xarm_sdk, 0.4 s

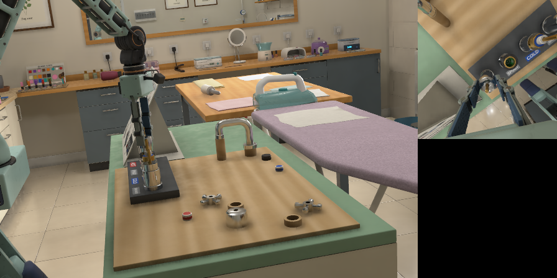R 412 255 113, 0 0 -100, -44 -90 0, 44. Base. Camera 365 -1171 436, 16 96 -24, 98 -19 -10
arm.set_servo_cartesian([412.2, 254.5, 113.3, -179.8, -0.2, -25.9])
arm.set_gripper_position(269)
base.move(0.0, 0.0, 0.0)

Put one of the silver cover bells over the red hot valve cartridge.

arm.set_servo_cartesian([412.9, 255.3, 113.3, -179.8, -0.2, -25.9])
arm.set_gripper_position(351)
base.move(-0.1, 0.2, 0.0)
